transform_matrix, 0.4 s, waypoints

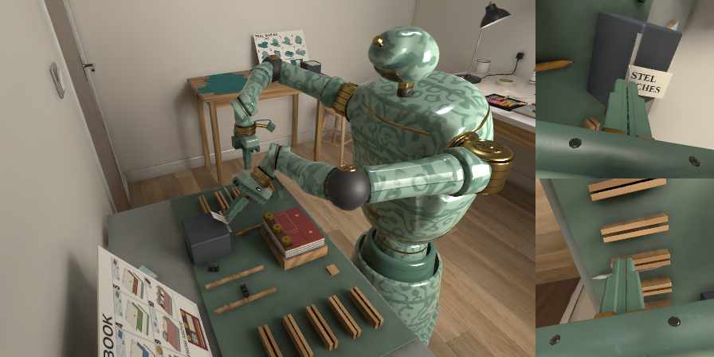R 476 -289 129, 0 0 -100, -2 100 0, 0. L 601 -103 101, 74 3 -67, 67 2 74, 0. Base. Camera 799 627 699, -33 -77 -54, -91 41 -2
right matrix: -1.000 -0.024 0.003 0.476 -0.024 1.000 -0.001 -0.289 -0.003 -0.001 -1.000 0.129; gripper: 0.000
left matrix: -0.036 0.668 0.743 0.601 0.999 0.017 0.033 -0.103 0.009 0.744 -0.668 0.101; gripper: 0.000
base: 0.000 0.000 0.000

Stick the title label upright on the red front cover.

right matrix: -1.000 -0.024 0.003 0.476 -0.024 1.000 -0.002 -0.289 -0.003 -0.002 -1.000 0.129
left matrix: 0.025 0.661 0.750 0.586 1.000 -0.015 -0.020 -0.099 -0.002 0.751 -0.661 0.156
